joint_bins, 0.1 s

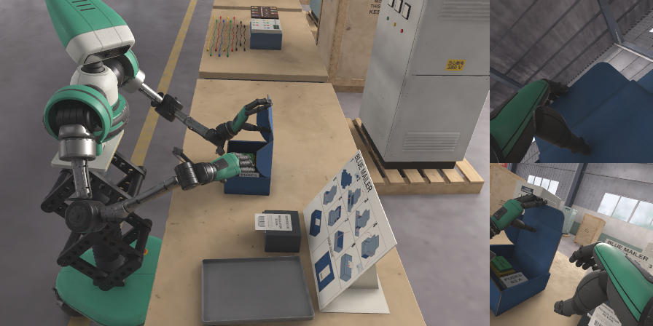R joints 13 42 11 111 88 -58 -19, 519 -255 192, 32 54 -77, 75 35 56, 75, tips 15 2 125, 21 91 126, 3 92 125, -12 93 122, -28 94 108. L joints 45 17 -58 87 -93 -53 106, 633 -2 247, 100 -2 2, 2 13 -99, 96, tips 14 5 125, 21 -112 121, 4 -105 125, -13 -105 121, -27 -99 105. Torso joints 270. Base. Camera 527 -1405 1012, 2 83 -56, 100 0 4

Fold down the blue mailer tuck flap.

128 128 128 128 128 128 128 198 128 128 128 128 128 128 128 128 128 128 128 128 128 128 128 126 129 127 131 127 127 127 212 128 127 128 128 128 128 128 128 128 128 128 128 128 128 128 128 128 128 128
